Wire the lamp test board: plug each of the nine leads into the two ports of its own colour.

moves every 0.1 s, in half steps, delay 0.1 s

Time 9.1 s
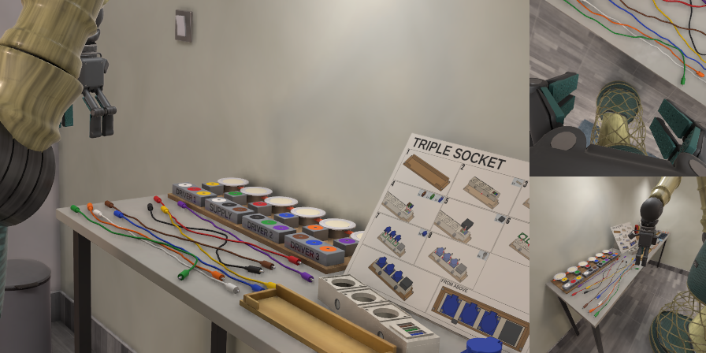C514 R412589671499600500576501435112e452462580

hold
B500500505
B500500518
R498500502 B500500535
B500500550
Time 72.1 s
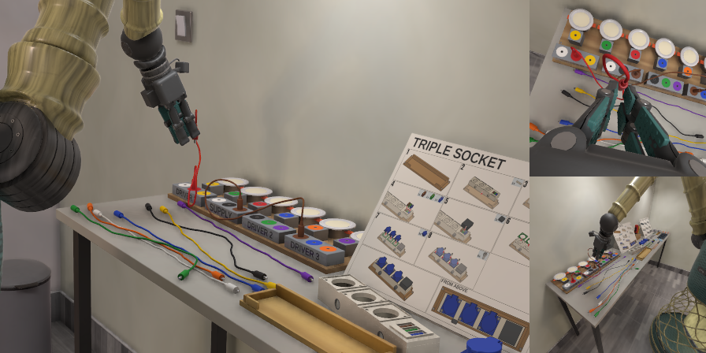C514 R459597723538589526556500417011e446469616

R506502508
R513506519
R524512535
R533518552
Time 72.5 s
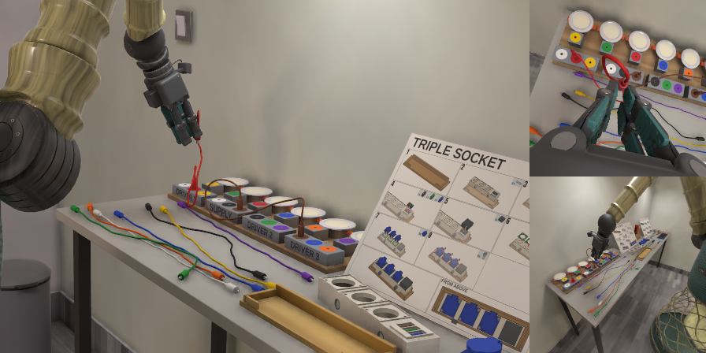C514 R461598726538589526556499417011e446470617

R542526565e531546546
R550530571e537554550
R556536569e535556548
R559544559e533558546
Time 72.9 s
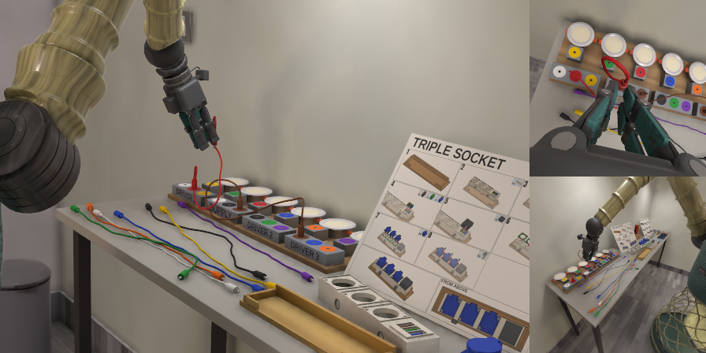C514 R470604740538589525556499417011e453480627

R559554546e532556542
R560564534e528554538
R547576521e520552535
R536584506e512548533
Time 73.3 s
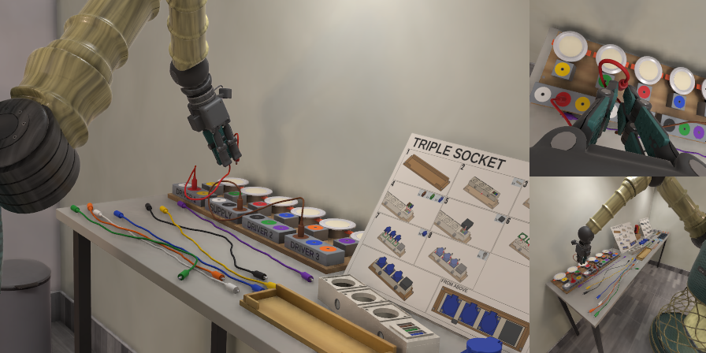C514 R483617749538589525556499417011e460492636

R531578480e507528518
R533562456e506508502
R535534442e511490487
R537512442e515480477
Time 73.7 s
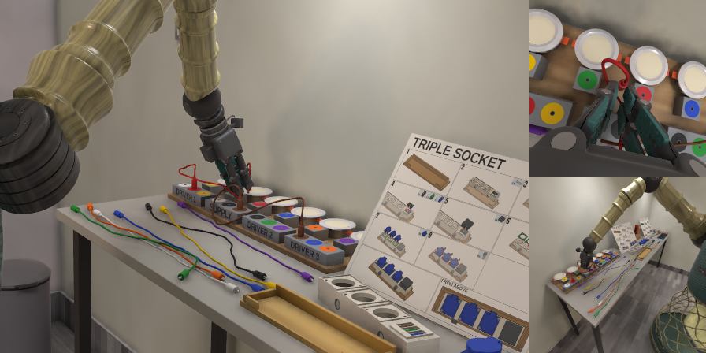C514 R491632744538589526556500417011e463499641

R529502456e513482479
R516502473
R507500488
hold
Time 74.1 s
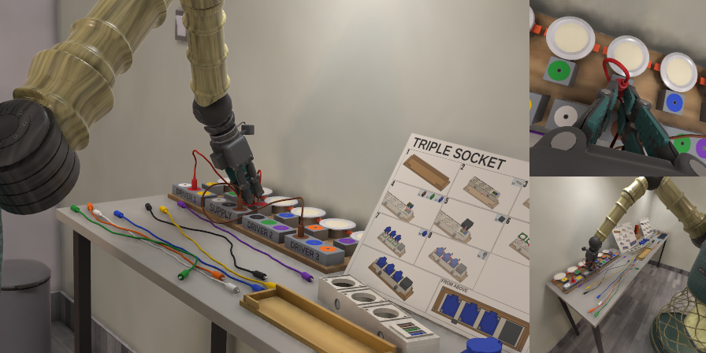C514 R496633735538589526556500417011e465496637

R500498500
hold
R500500500
R500502500
R500506500
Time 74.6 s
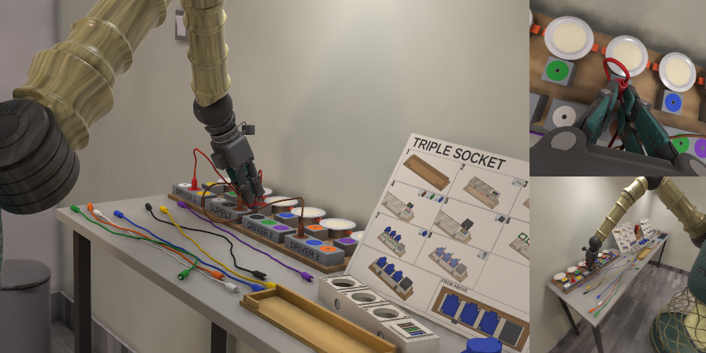C514 R496633735538589526556500417011e465496637

R500512500
R500516500
R500516500
R498522500
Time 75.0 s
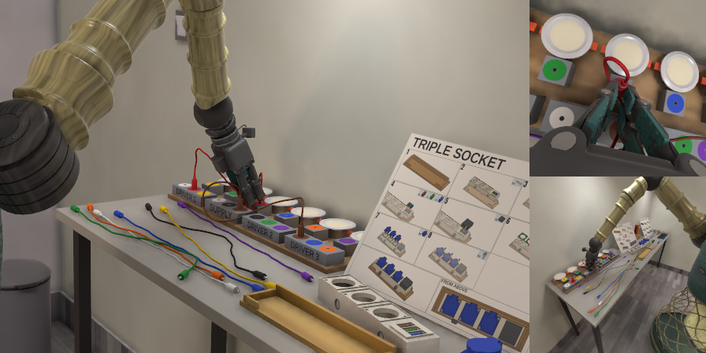C514 R496635735538589526556500417011e465497638

R498526498
R498530498
R498530498500500502500
R498530498
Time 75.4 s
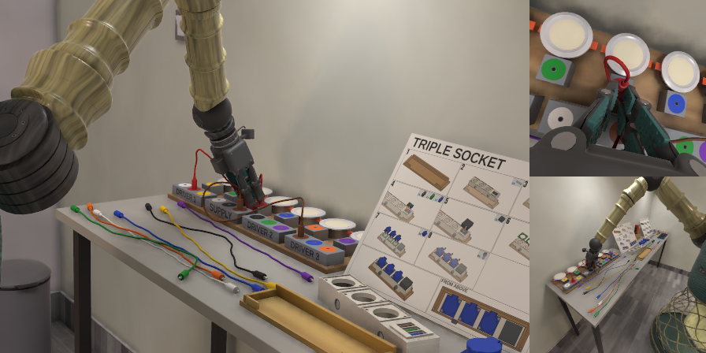C514 R496636736540588526557499418011e463497639

hold
hold
R498520498500500506500
R498512498497500510500
R498512498495500512500
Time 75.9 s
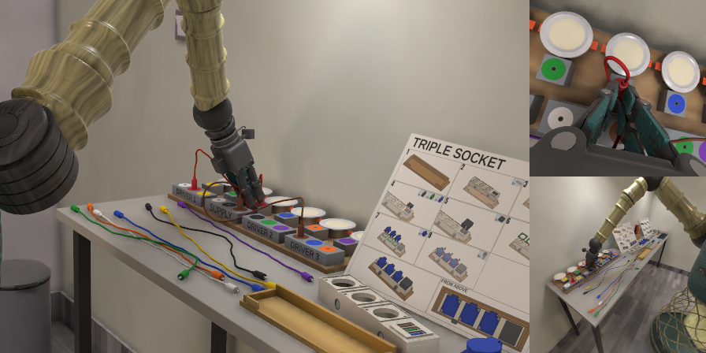C514 R496636736538589525557499418011e464498639

R498514498493500512500
R496516498491500514500
R496518498491500514500
hold
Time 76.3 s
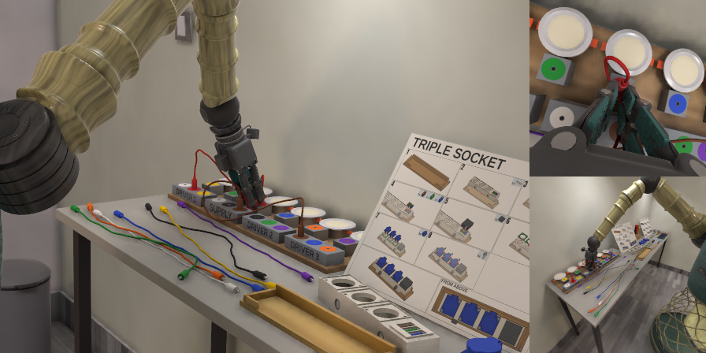C514 R497635736532592522557500418011e472500636

hold
R494520498
hold
R494518498
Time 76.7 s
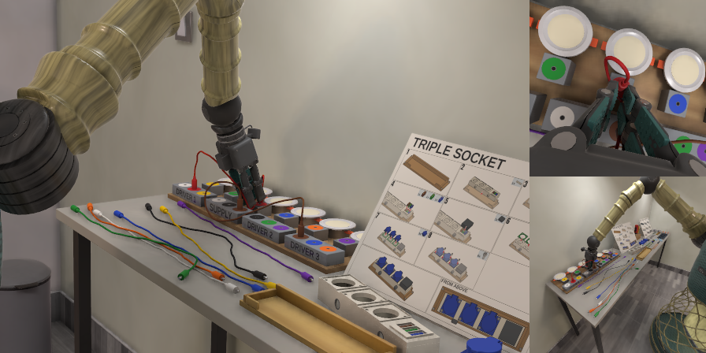C514 R497635736532592522557500418011e475500635

R492512496e524512495
R490508493
hold
R488510493
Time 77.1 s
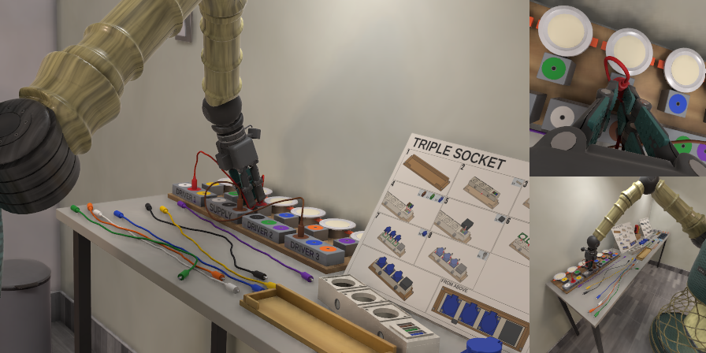C514 R497635736531593522557500418011e476500634

R490516493
R490520495
hold
hold
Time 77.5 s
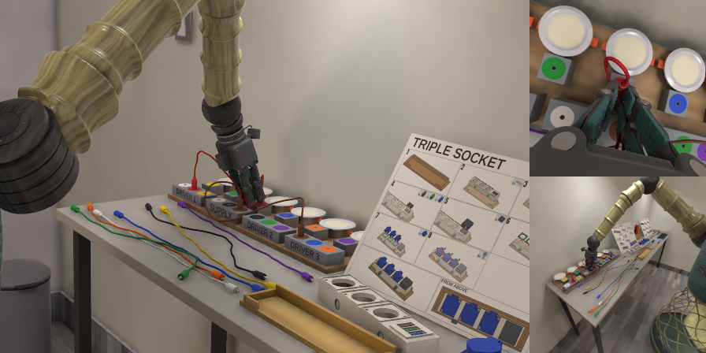C514 R497635736532592522557500418011e475500635

R496510498
R500502500496500506510
R500500500
hold
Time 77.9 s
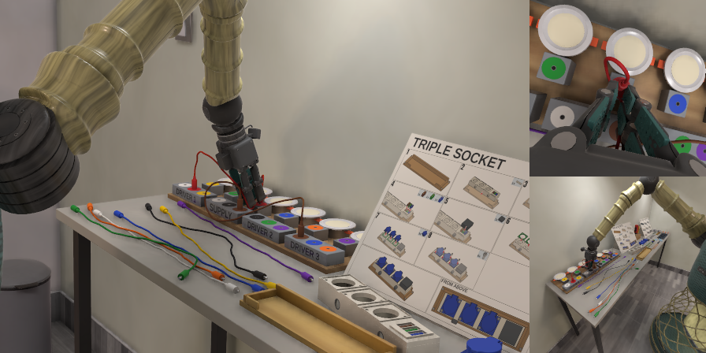C514 R497635736531593521557500418016e476501634

R498500500498502504500
hold
hold
hold
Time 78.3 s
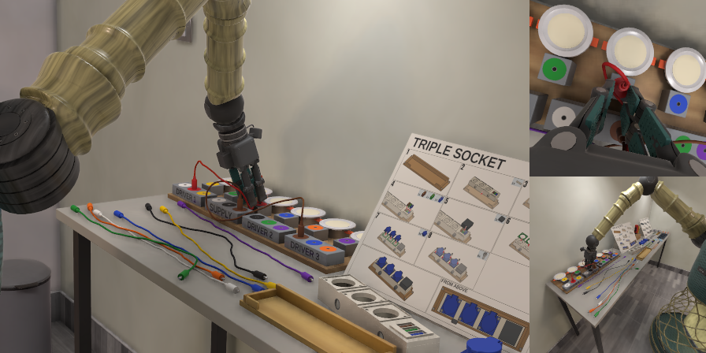C514 R497635736529594520557500418021e478502634

hold
hold
R502490500493500510500
R504480502485500519500
